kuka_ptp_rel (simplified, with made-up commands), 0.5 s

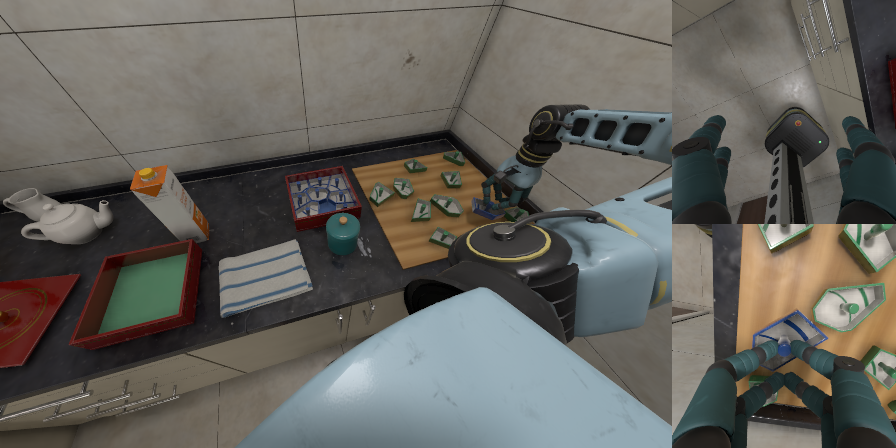R joints 56 128 -84 92 -69 68 155, 155 -670 852, 0 0 -100, 97 -23 0, 9, tips 18 -12 130, 19 13 130, -19 6 128, -19 -6 128. L joints 115 109 -96 133 -84 108 -22, 288 406 941, 0 0 -100, 67 -74 0, 112, tips 19 66 131, 19 -66 131, -19 -66 131, -19 66 131. Torso joints 604. Base. Head -40 52. Camera 108 -49 1298, 48 -40 -78, -64 -77 0

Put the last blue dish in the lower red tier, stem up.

R: PTP_REL {A1 -1.68, A2 -8.04, A3 17.44, A4 11.97, A5 -5.00, A6 9.62, A7 -5.40}
R: GRIP(0.0)
R: SET_thumb({thumb_x 0.0, thumb_y -1.1, thumb_z 1.0})
R: SET_index({index_x 0.0, index_y 2.2, index_z 1.2})
R: SET_middle({middle_x 0.0, middle_y 3.2, middle_z 2.0})
R: SET_ring({ring_x 0.0, ring_y -1.4, ring_z 1.9})
